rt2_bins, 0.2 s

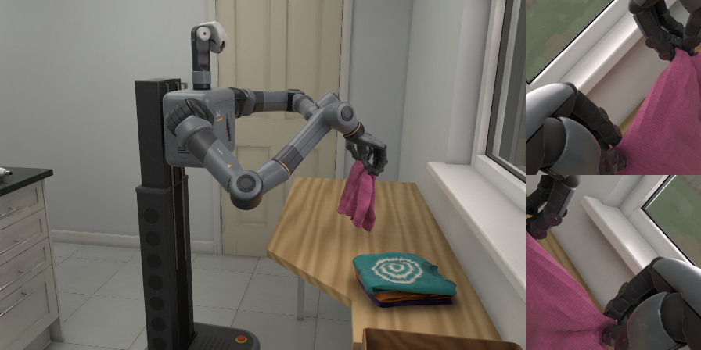R 630 -63 267, 11 6 -99, 85 52 12, 0, tips 16 45 121, 25 59 126, 6 52 123, -13 49 121. L 589 84 266, 9 -2 -100, -97 21 -9, 0, tips 18 -44 121, 25 -59 126, 6 -59 125, -13 -50 121. Base. Camera 626 -1461 614, -23 94 -26, 97 24 0

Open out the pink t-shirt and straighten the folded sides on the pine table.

0 129 127 135 130 125 128 255 128 128 128 128 128 128 128 128 128 128 128 128 128 128 135 127 124 128 255 128 128 128 128 128 128 128 128 128 128 128 128 128 128 128
